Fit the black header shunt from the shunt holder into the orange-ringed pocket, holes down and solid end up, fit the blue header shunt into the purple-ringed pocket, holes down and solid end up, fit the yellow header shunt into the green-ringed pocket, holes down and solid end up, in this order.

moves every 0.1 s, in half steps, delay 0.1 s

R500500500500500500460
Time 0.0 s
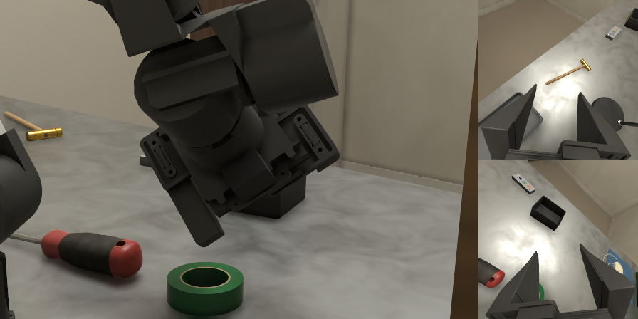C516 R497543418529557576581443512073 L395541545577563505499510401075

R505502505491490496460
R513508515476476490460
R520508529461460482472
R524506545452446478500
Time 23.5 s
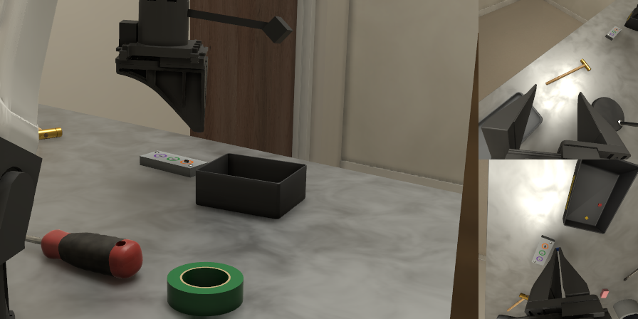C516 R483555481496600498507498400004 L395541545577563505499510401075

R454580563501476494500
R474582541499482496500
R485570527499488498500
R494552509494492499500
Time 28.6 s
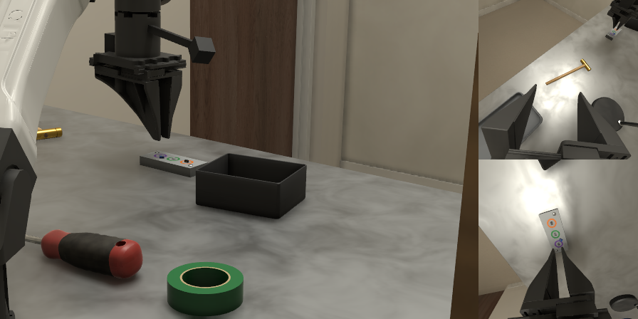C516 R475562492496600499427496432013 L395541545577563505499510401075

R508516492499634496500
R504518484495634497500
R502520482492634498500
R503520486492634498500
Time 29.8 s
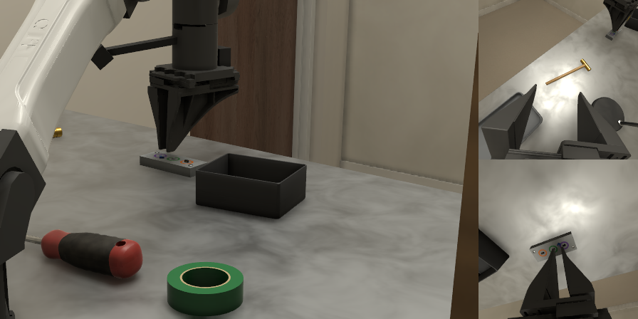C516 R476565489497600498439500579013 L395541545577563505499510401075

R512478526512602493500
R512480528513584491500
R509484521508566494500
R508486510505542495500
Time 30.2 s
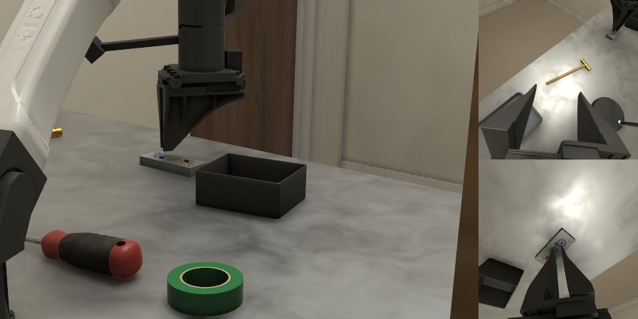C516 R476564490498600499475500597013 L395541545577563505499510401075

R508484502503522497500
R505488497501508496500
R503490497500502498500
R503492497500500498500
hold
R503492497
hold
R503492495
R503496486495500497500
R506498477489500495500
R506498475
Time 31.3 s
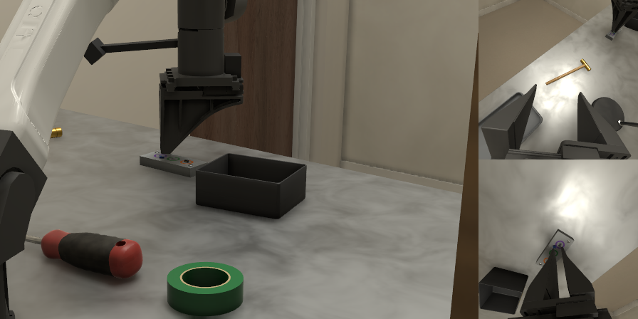C516 R475565490498600498482502598013 L395541545577563505499510401075

R506498477
R503498488495500497500
R502500499500500500500
R501500502
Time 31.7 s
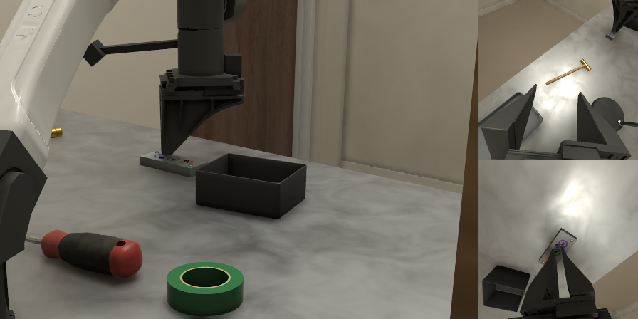C516 R476565489499600496482504598013 L395541545577563505499510401075

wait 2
R499516498496500501500
R496532493491500502500
R496538493491500504500
R496542491489500503500
R498542491
R498534493
R499520496496500501500
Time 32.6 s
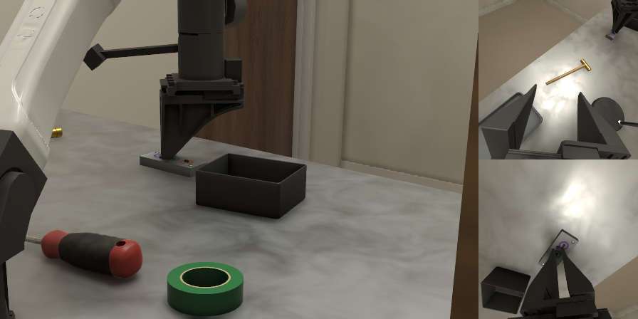C516 R475567488498600494482505598012 L395541545577563505499510401075

R500510498498500501500
R500508498
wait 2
R500504500500500500497
R500502502
R500500500500500500497
hold
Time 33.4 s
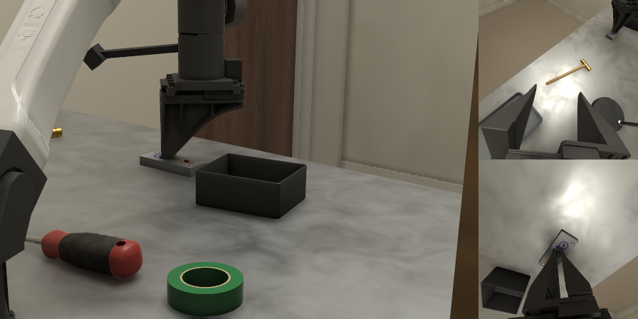C516 R475567488498600495482505598004 L395541545577563505499510401075

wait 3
R507484504507490489500
R513468505513480479500
R517458504518468467500
R518452502523460456500
R515450508528456451500
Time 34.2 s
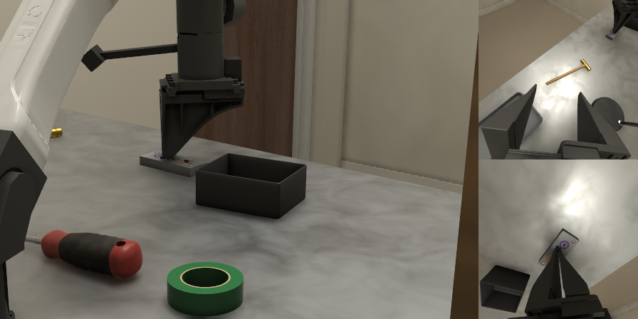C516 R476566487503600496476505597004 L395541545577563505499510401075

R515456516533454448500
R515466522535454449500
R520476528533456448500
R522480530533458450500
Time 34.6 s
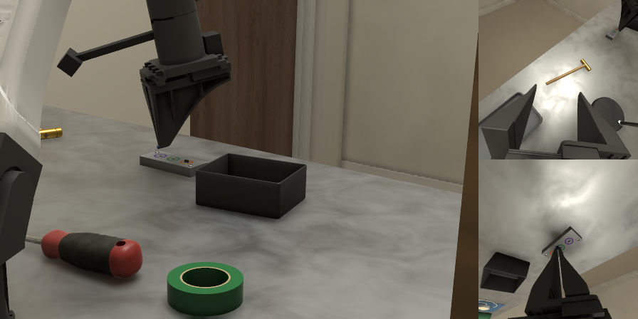C516 R475562486521597508458501591004 L395541545577563505499510401075

R521480532532460452500
R517476531534460453500
R515472530536460455500
R512468534536460455500
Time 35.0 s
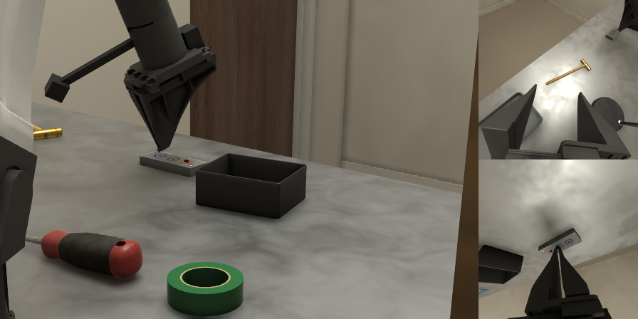C516 R475564486534591522443501582004 L395541545577563505499510401075

R510466535536460455500
R509466539537460458500
R505468538535460457500
R507466541535462459500
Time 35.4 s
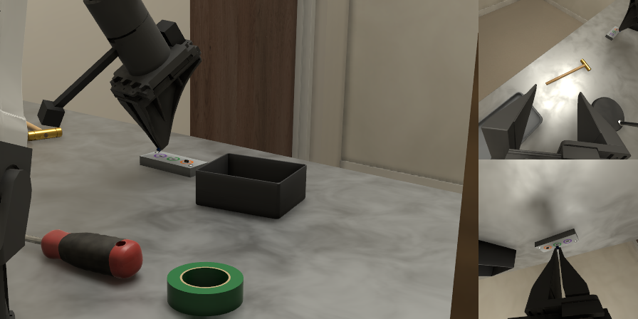C516 R475563487543581540429503570004 L395541545577563505499510401075

R508464545536464461500
R509462547535468465500
R509466547532474471500
R507496539521482480500
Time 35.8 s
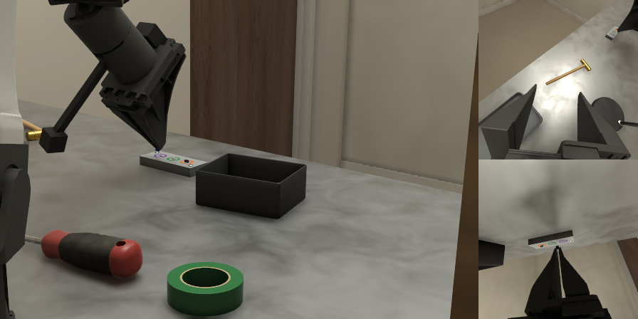C516 R475564489545572553420506560004 L395541545577563505499510401075

R506528528511490488500
R501538515503496495500
R500542502497498497500
R498530493494500499500
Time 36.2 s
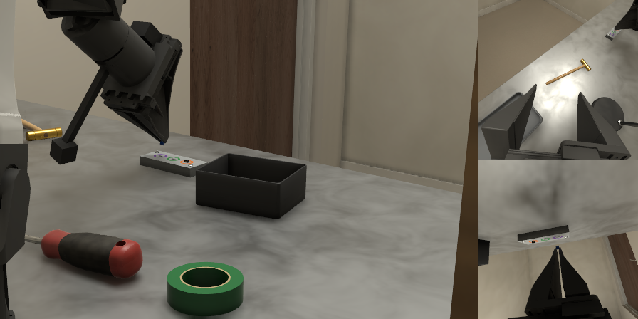C516 R476564494546565560418505557004 L395541545577563505499510401075

R498508493498500500500
R499496498
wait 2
R494494507504498501500
R492492515507496504500
R492492517509494504500
hold
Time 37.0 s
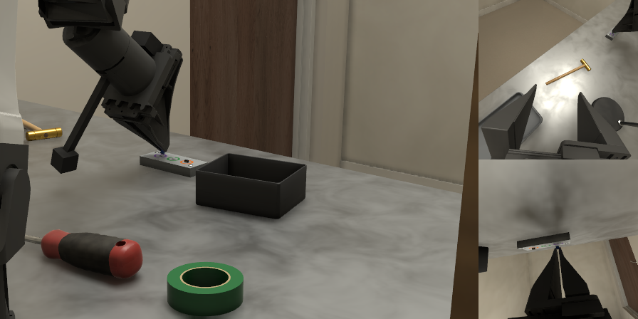C516 R475566493545566560418505556004 L395541545577563505499510401075

R496494509506496501500
R500500502500500500500
hold
R500502498
hold
hold
R504504491496502499500
R505506487493502496500
R502504490496502499500
R501502496498500500500
R500500498
hold
hold
R500500498499498498500
R500500498497496495500
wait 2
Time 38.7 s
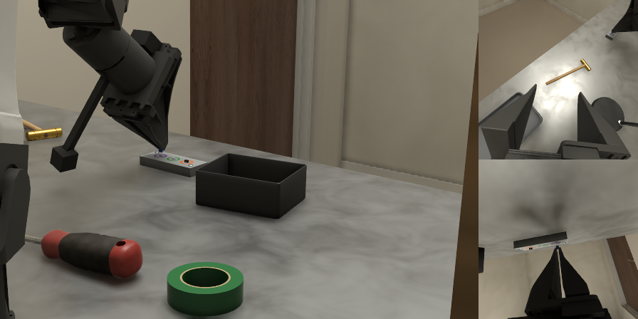C516 R475566494544566561417505555004 L395541545577563505499510401075

hold
R500500500498500500500
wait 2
R499520496494500501500
R500538492489500502500
R499548487487500501500
R499552487
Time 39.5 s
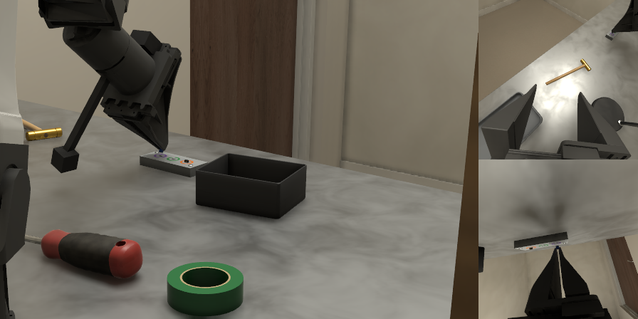C516 R475567494544567560417506555004 L395541545577563505499510401075

R499542487489500502500
R498538489489500502496
R500524492494500501500
R499512496498500500500
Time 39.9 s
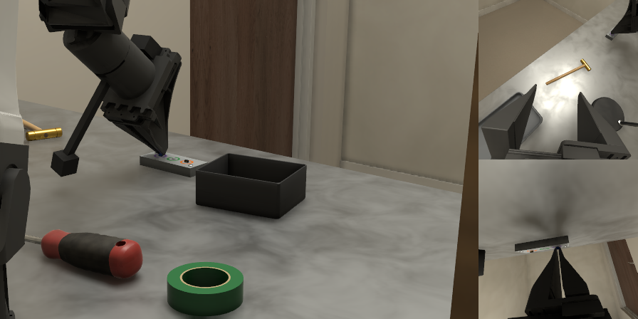C516 R475567494544567560417506555004 L395541545577563505499510401075

R499508496
hold
R499508496
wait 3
R500504498498500500510
R500500498500500500509
hold
hold
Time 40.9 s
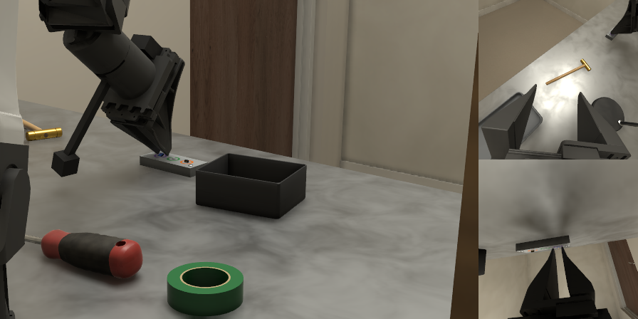C516 R475567493545567560417506555013 L395541545577563505499510401075

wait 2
R497510497492500506500
R496516493485502513500
R495516495481502518500
R495514497479502520500
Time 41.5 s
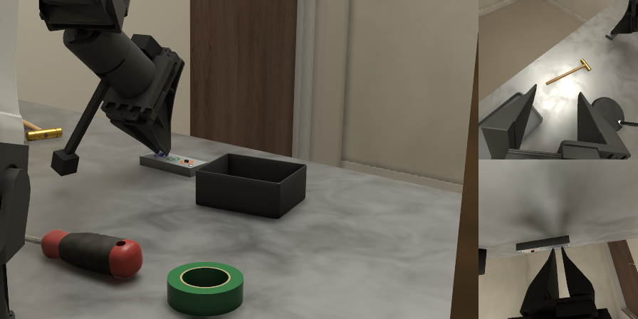C516 R475567494543569558417506555013 L395541545577563505499510401075

R497514495478504521500
R497512489479504520500
R495512486477502519500
R493510486477502519500
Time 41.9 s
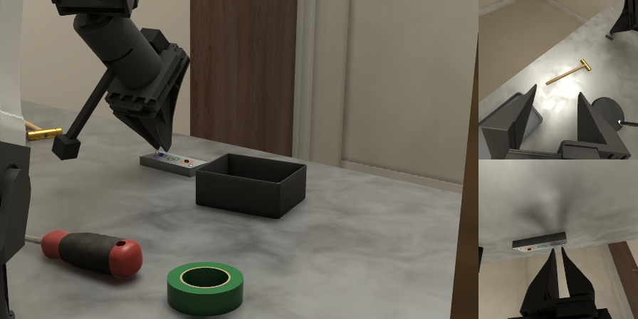C516 R476566494540575553417504556013 L395541545577563505499510401075

R495510486477502519500
R495510488477502519500
R495510486477504519500
R495510486477504519500
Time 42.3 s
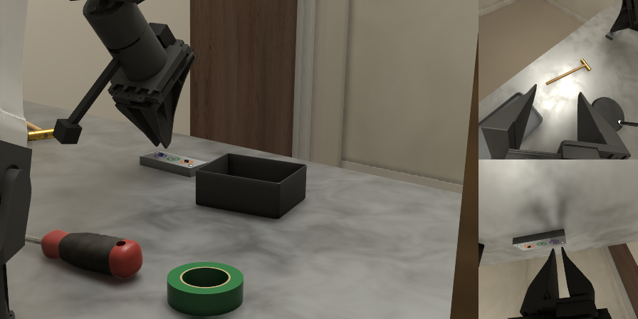C516 R475565495535580548417503555013 L395541545577563505499510401075

R496510485477504519500
R496510485475504519500
R496510485475504519500
R494510484474504521500
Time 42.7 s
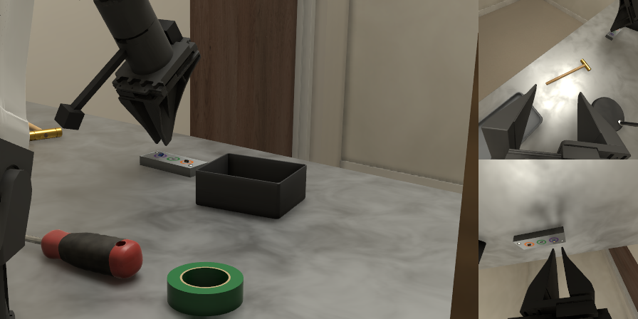C516 R476564495531585542417503556013 L395541545577563505499510401075

R494510484476504521500
R494510482476504521500
R495510480475504519500
R495512480475504519500
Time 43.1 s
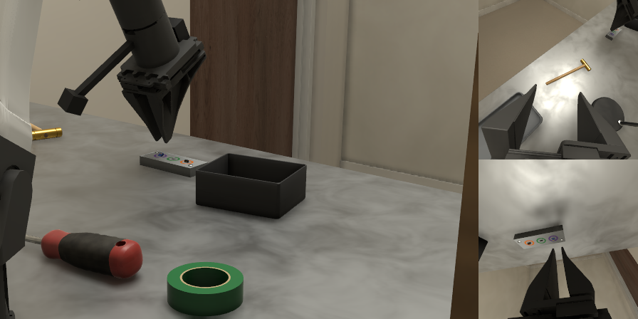C516 R475563495525590535417502556013 L395541545577563505499510401075

R496514483478504515500
R497520487
R498530491
R499540498492502506500
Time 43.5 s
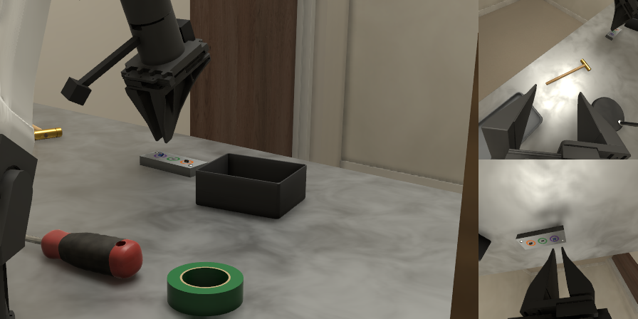C516 R475564494522593529417502556013 L395541545577563505499510401075

R498538500
R498528500
R500514502500502502500
R500506502
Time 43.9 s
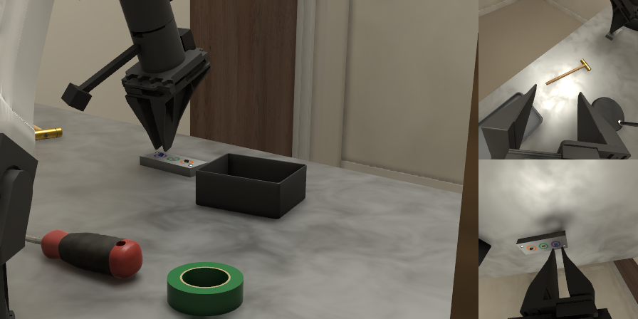C516 R475566494522594527417503556013 L395541545577563505499510401075

R500504502500500500500
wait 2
R502502500498496500500
R504500499499490498500
hold
R504500499497490497500
R502500499499492498500
hold
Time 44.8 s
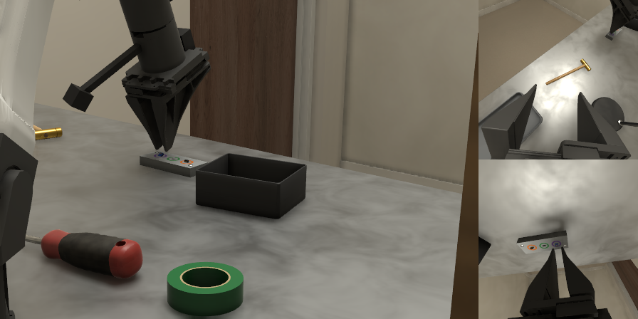C516 R475566493522594527416504554013 L395541545577563505499510401075

R502500500500498500500
R500500500500500500500
hold
hold
R495502495497500503500
R492502492495498505500
R495502495497500503500
R500502500500500500500
R501500502
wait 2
R500520498496500501500
R498536491491500502500
R498542491489500502500
R498546489489500503500
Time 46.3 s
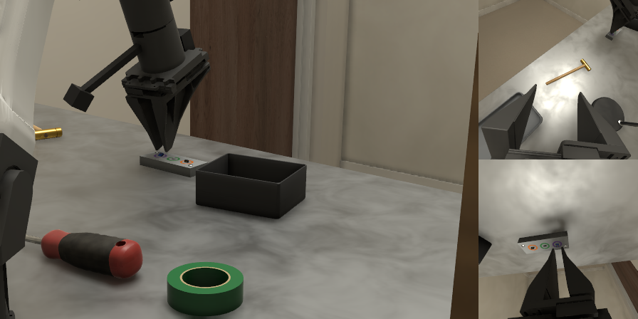C516 R475566493521594527416504553013 L395541545577563505499510401075

R498544489
R498536491
R498524493496500501500
R499512498498500501500
R499508498
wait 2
R499506498500500500497
R500502500
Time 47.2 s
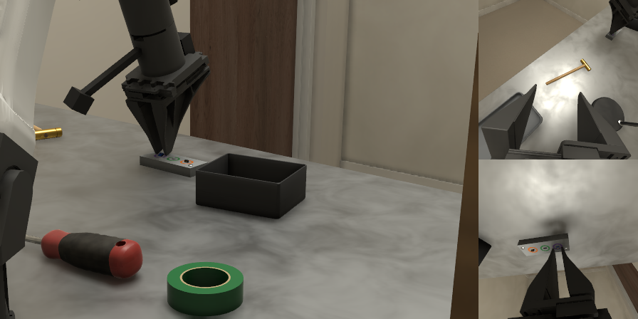C516 R475567493521594526416504553011 L395541545577563505499510401075

hold
R500502498500500500497
hold
hold
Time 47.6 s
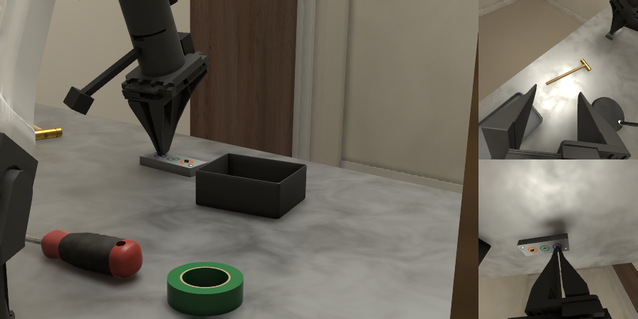C516 R475567493521594526416504553004 L395541545577563505499510401075

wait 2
R504478501513504491500
R508458502525506481500
R510450500536508472500
R513446499541508467500
R511448513548506464500
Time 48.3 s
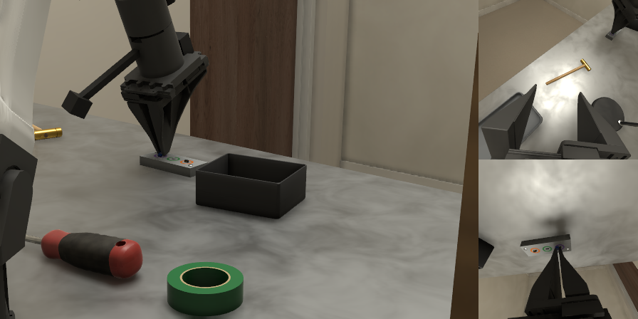C516 R475566490526592530416506554004 L395541545577563505499510401075

R511456523552506465500
R512466526549504467500
R513472524547502466500
R511468530549500469500
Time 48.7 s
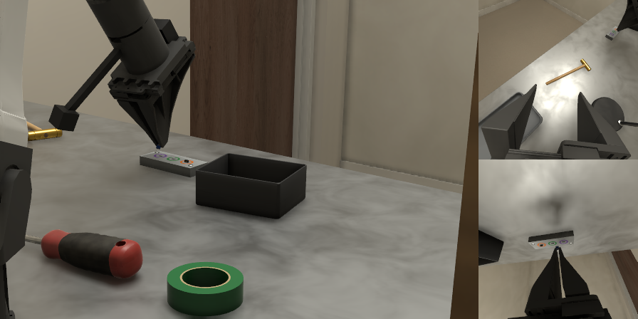C516 R475564488537582544418508556004 L395541545577563505499510401075

R508460533550500471500
R507454541549498475500
R506456545544498480500
R502486542530498487500
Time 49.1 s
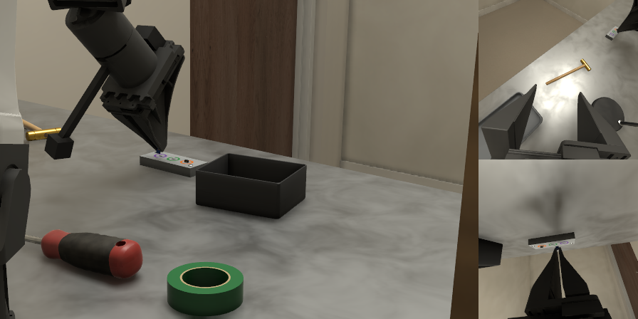C516 R475564489544571555418507557004 L395541545577563505499510401075

R501520531514498491500
R499534514503498495500
R498540501495500497500
R498532491492500498500
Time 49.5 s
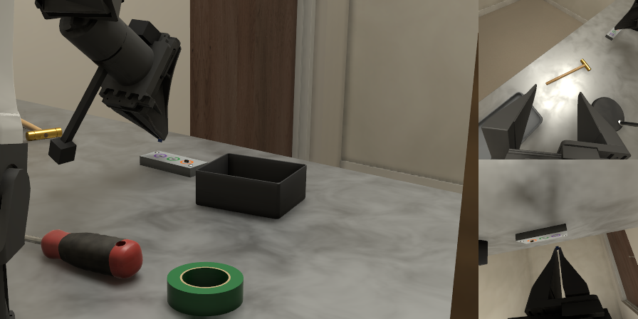C516 R475563494546563562418503557004 L395541545577563505499510401075

R500512492496500499500
R501502494
hold
hold
R493508494496498501500
R489512493495496505500
R491508496497498503500
R496504499498500501500
R498504500500500500500
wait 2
R497524497494500501500
R498540493489500502500
R498546493
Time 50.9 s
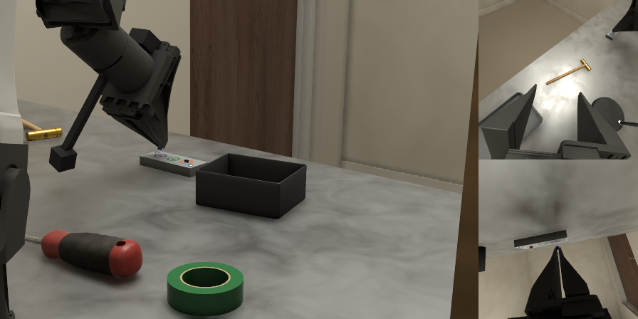C516 R475565494545565561418504557004 L395541545577563505499510401075

R498548491487500501500
R498540493489500502500
R496540491489500502496
R497542489
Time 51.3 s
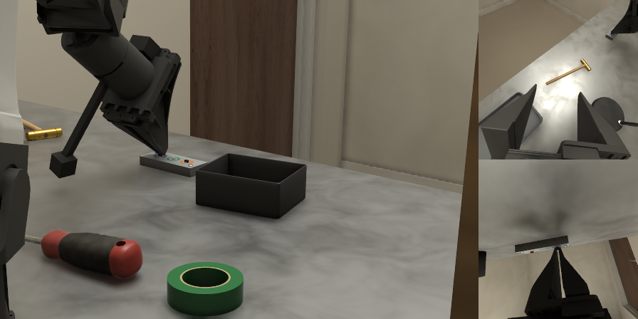C516 R475567494545566560418505557004 L395541545577563505499510401075

R497538489
R496524491491500502500
R498512493496500501500
R498508493
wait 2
R498482500502500499500
R500460502507502498500
R498460500
R495464495
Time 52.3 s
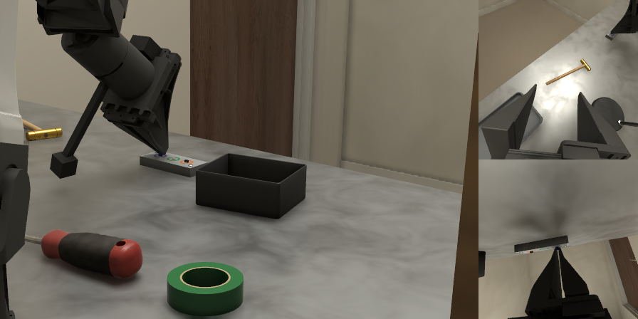C516 R475567494546565561418505557004 L395541545577563505499510401075

R495476497
R493492496506502499500
hold
R495504495502502499500
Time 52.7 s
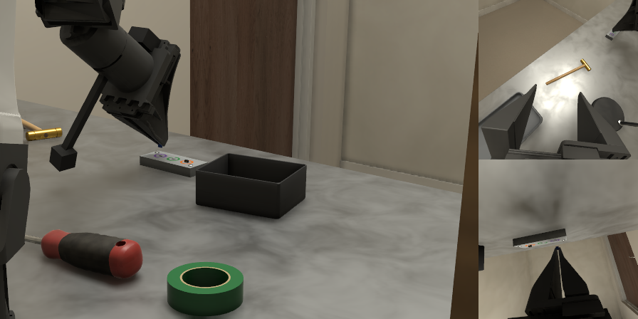C516 R475565494546564562418504557004 L395541545577563505499510401075

R499500498502502499500
R500498502502502499500
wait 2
R504492507505502497500
R509486513509504496500
R506490508507502498500
R501496504502500499500
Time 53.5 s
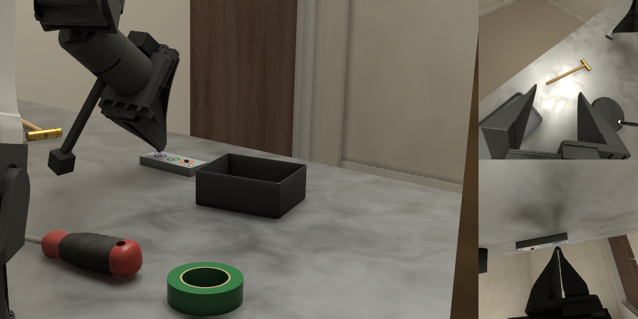C516 R475565493546564562418504557004 L395541545577563505499510401075

R498498501
R498500500500500500500
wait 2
R497518495496500501500
R496532491491500502500
R497538489489500502500
R497542489
R497540489489500502500
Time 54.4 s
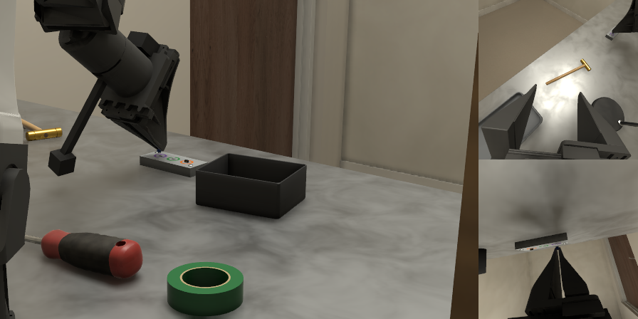C516 R475567493546565561418505557004 L395541545577563505499510401075

R498532489489500502500
hold
hold
R498520493494500501500
R497508495498500501500
R497506497
hold
hold
R499520494494500501500
R500532490491500502500
R499536487489500502500
R497538487
hold
R497536487
R498524491494500501500
R499512494496500501500
R499510496498500501500
hold
hold
R494512492495498503500
R490514489493496504500
R492510492495498503500
R497504495498500501500
R499502496
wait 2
R505494505503502497500
R512486511508506494500
R513484513510506494500
hold
